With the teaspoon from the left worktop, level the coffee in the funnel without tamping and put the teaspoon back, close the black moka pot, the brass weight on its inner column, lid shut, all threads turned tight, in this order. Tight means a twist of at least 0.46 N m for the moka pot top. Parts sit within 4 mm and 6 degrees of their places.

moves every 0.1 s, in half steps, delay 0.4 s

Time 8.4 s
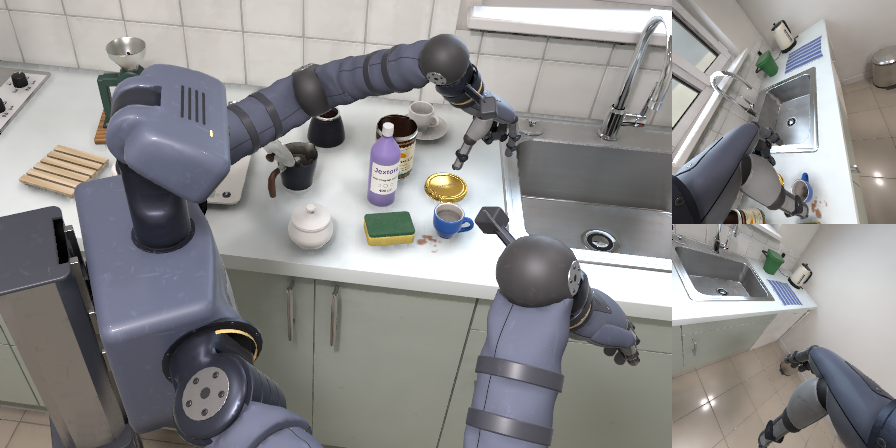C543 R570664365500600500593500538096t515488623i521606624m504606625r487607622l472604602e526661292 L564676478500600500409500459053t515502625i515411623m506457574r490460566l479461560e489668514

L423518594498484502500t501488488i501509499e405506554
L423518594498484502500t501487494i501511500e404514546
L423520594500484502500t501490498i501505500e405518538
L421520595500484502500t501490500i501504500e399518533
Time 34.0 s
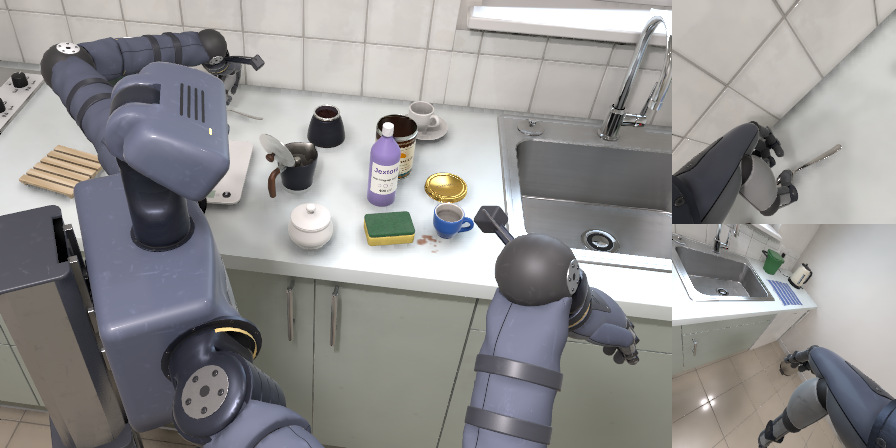C543 R570664365500600500593500538096t515488623i521606624m504606625r487607622l472604602e526661292 L439730598491600502482500402011t518471606i518434608m506457574r490460566l479461560e378667521

Lt500507509i499491511m499499512r500501505l500500501
Lt500519517i500476517m498489532r499498527l501502514
Lt499531516i501467513m497460546r497473550l499491538
Lt501529508i504475505m498441536r497439547l493459546
Lt498521500m500450517r499442526l491438527
Lt498510498i503495499m501478502r500461504l495450505
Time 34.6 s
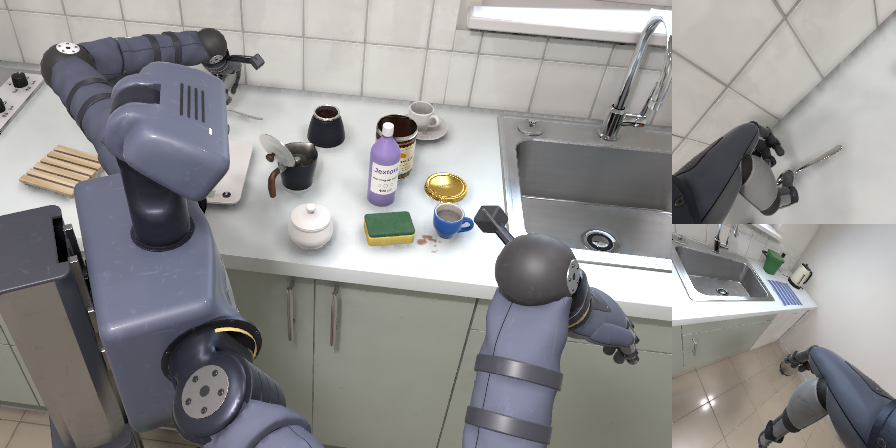C543 R570664365500600500593500538096t515488623i521606624m504606625r487607622l472604602e526661292 L439730598491600502482500402026t518480616i516422620m506456589r490462576l479462564e378667521

Lm500492499r500484498l499474493
Li501497499l500490495
Lm500497500l500495497
L506498495500498500500t499499500i500499500m500501500r500501500l500496498
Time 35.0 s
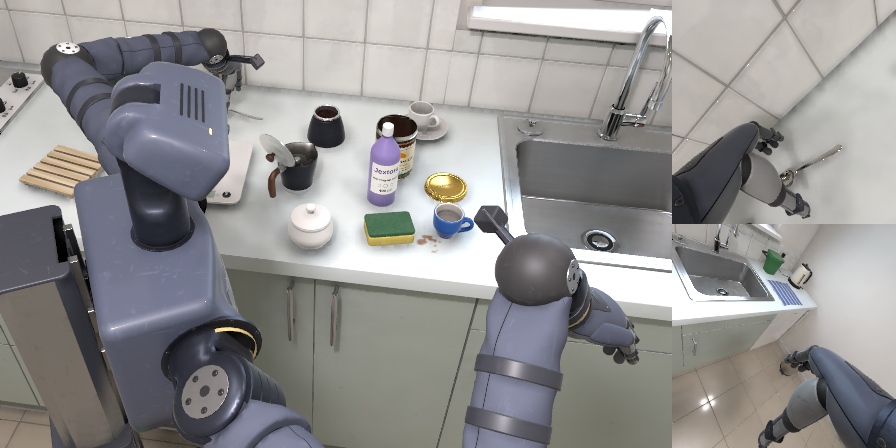C543 R570664365500600500593500538096t515488623i521606624m504606625r487607622l472604602e526661292 L439730598491600502482500402096t516510624i520397625m504397626r488400623l471406607e378667521

L519494488500496500500m500501500
L542486474500490498500
L566480457500484496500
L587474445500480496500
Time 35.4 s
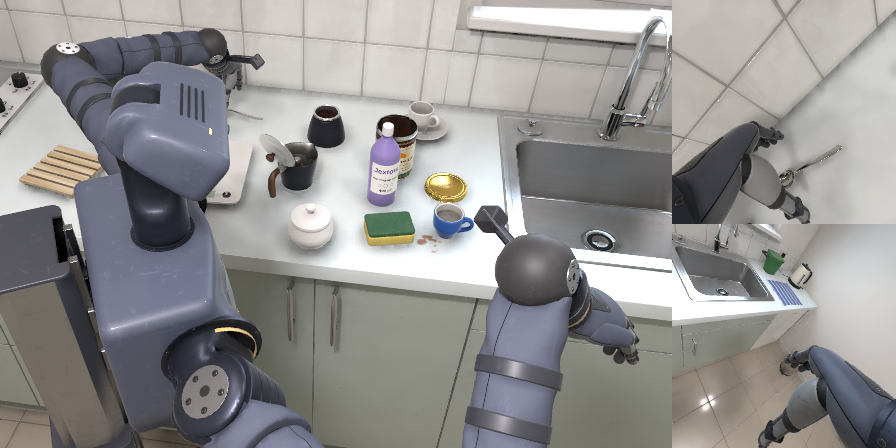C543 R570664365500600500593500538096t515488623i521606624m504606625r487607622l472604602e526661292 L439730598491600502483500402096t515512623i521395624m504394625r487393622l472398604e378667521

L600470437500478496500
L606466435500476496500
L606466433498474496500
L606468433498474496500
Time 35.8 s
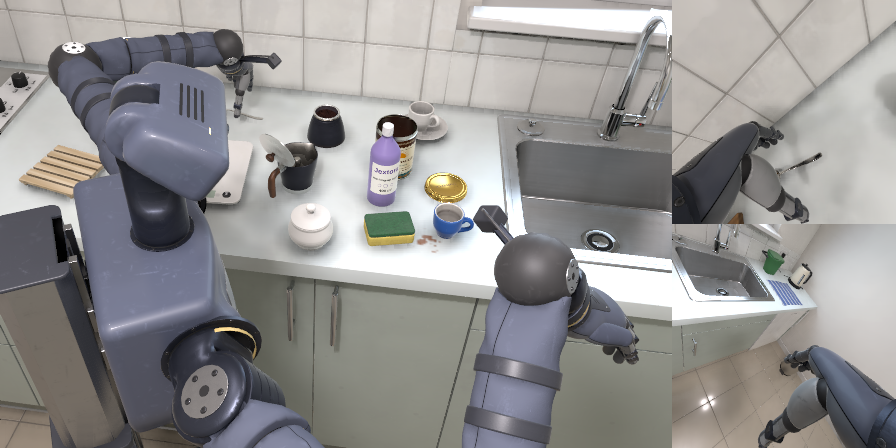C543 R570664365500600500593500538096t515488623i521606624m504606625r487607622l472604602e526661292 L455725588494600501495501400096t515511623i521395624m504395625r487394622l472396603e383669525

L606468433500474496500
L597468430500476498500
L581470423500478498500
Re500502500 L553476426500484498500e567496511
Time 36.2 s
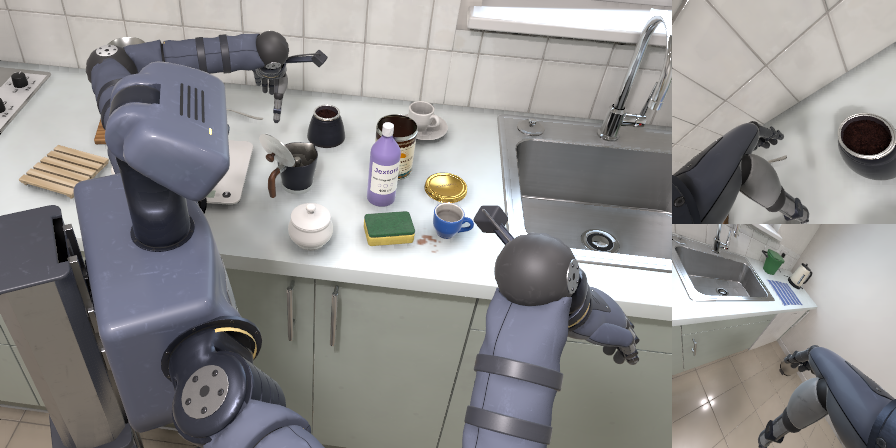C543 R570664365500600500593500538096t515488623i521606624m504606625r487607622l472604602e526661292 L475718576496600500512500401096t515511623i521395624m504395625r487394622l472396603e400676534

Re500502500 L518484436500490498500e526466503
Re500500500 L494488444500492498500e500452500
L487494447498494498500e496454496
L482494444498496500500e491452495
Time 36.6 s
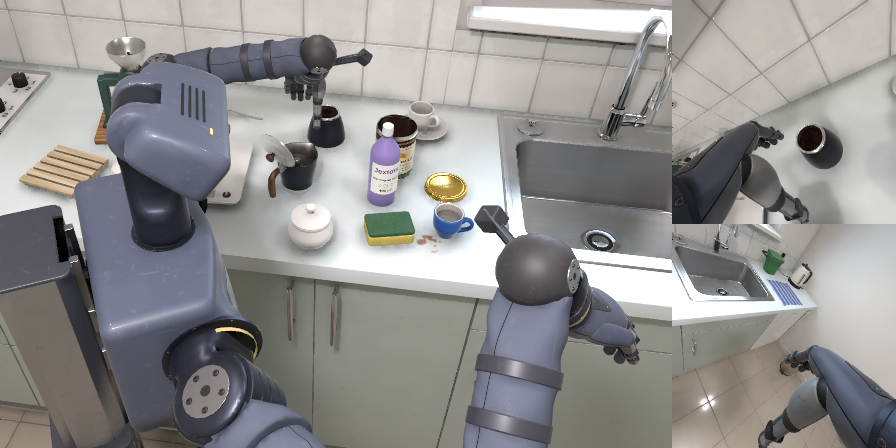C543 R570664365500600500593500538096t515488623i521606624m504606625r487607622l472604602e526661292 L492713560499600500528500404096t515511623i521395624m504395625r487394622l472396603e420680539

L475496436498496500500e485452493
L469494433500496500500e483454492
L467494435500496500500e487458491
L470494443498496500500e489466493
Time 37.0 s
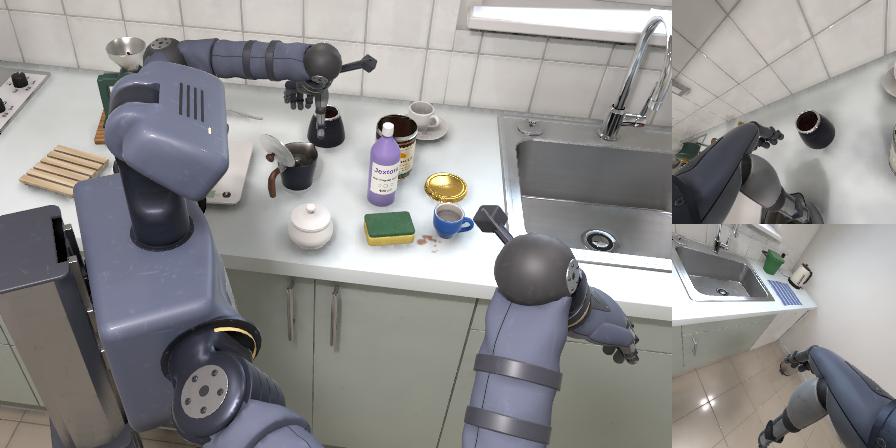C543 R570664365500600500593500538096t515488623i521606624m504606625r487607622l472604602e526661292 L489710546500600500533500405096t515511623i521395624m504395625r487394622l472396603e420670539

L478496460e491476495
L490500481e498486496
L497502494
L500500498
